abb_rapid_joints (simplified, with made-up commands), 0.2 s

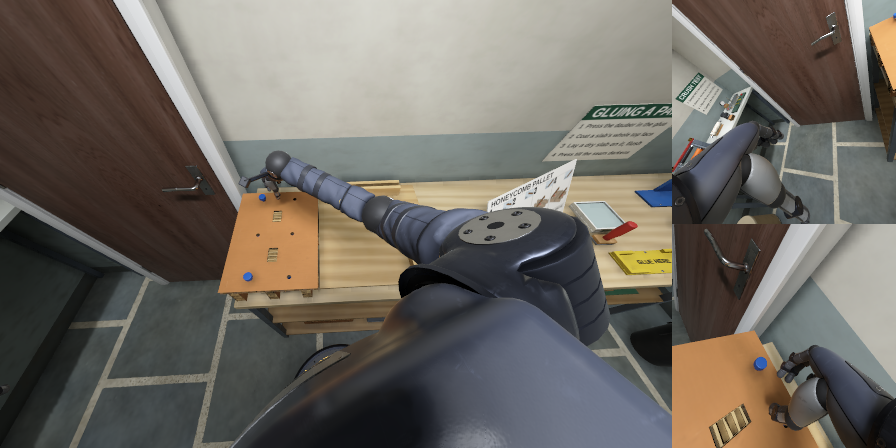R joints 42 19 -36 68 18 -62 30, 689 -207 161, 1 -1 -100, 100 -6 1, 37, tips 15 20 125, 24 72 126, 6 73 125, -10 41 65, -21 40 59. L joints 41 108 -67 131 54 -33 48, 380 420 299, 0 0 -100, -100 0 0, 96, tips 15 12 123, 21 -106 124, 4 -106 125, -13 -107 122, -28 -104 102. Torso joints 916. Base. Head -38 55. Camera 107 -43 766, 45 -35 -82, -61 -79 0
T_ROB_R: MoveAbsJ [41.7,19.3,-35.8,67.6,18.3,-62.3,29.8], v10, fine, tool0;
T_ROB_R: g_MoveTo 37.5;
T_ROB_R: Set_thumb [14.5,20.2,124.7];
T_ROB_R: Set_index [24.0,72.5,125.7];
T_ROB_R: Set_middle [6.4,72.8,125.3];
T_ROB_R: Set_ring [-10.2,40.9,65.3];
T_ROB_R: Set_little [-21.4,39.7,58.9];
T_ROB_L: MoveAbsJ [41.3,107.8,-66.5,131.0,54.4,-33.4,48.5], v10, fine, tool0;
T_ROB_L: g_MoveTo 96.0;
T_ROB_L: Set_thumb [15.1,12.0,123.1];
T_ROB_L: Set_index [21.1,-105.7,124.2];
T_ROB_L: Set_middle [4.0,-106.2,125.3];
T_ROB_L: Set_ring [-12.5,-106.9,121.5];
T_ROB_L: Set_little [-28.1,-104.4,102.2];
Set_torso [915.9];
Set_base [0.0,0.0,0.0];
Set_head [-37.5,55.4];

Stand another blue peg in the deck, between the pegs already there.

T_ROB_R: MoveAbsJ [34.2,24.2,-32.9,79.6,13.9,-69.0,39.3], v300, fine, tool0;
T_ROB_R: g_MoveTo 37.4;
T_ROB_R: Set_thumb [14.7,20.1,124.7];
T_ROB_R: Set_index [24.0,72.4,125.7];
T_ROB_R: Set_middle [6.4,73.7,125.3];
T_ROB_R: Set_ring [-10.2,39.9,65.7];
T_ROB_R: Set_little [-21.5,38.8,59.6];
T_ROB_L: MoveAbsJ [41.2,107.8,-66.5,130.9,54.4,-33.3,48.5], v10, fine, tool0;
